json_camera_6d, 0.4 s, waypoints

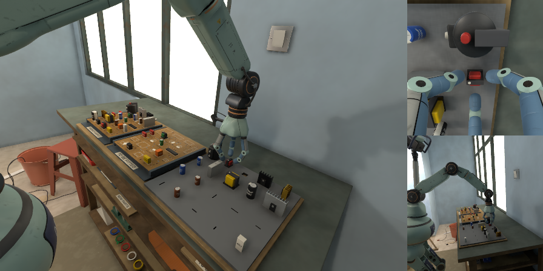R 91 72 672, -9 90 42, 95 -4 29, 35, tips 0 -25 147, 22 13 146, -22 13 146. Base. Camera 1197, 9 -90 -42
{"arm": {"position": [0.091, 0.072, 0.672], "rotation": [-0.282, -0.426, 0.860, 0.955, -0.039, 0.294], "gripper": 0.035, "thumb": [0.000, -0.025, 0.147], "index": [0.022, 0.013, 0.146], "middle": [-0.022, 0.013, 0.146]}, "base": [0.000, 0.000, 0.000]}

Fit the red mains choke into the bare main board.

{"arm": {"position": [0.089, 0.086, 0.679], "rotation": [-0.285, -0.428, 0.858, 0.954, -0.041, 0.297], "gripper": 0.030, "thumb": [0.000, -0.023, 0.147], "index": [0.020, 0.012, 0.146], "middle": [-0.019, 0.011, 0.146]}, "base": [0.000, 0.000, 0.000]}
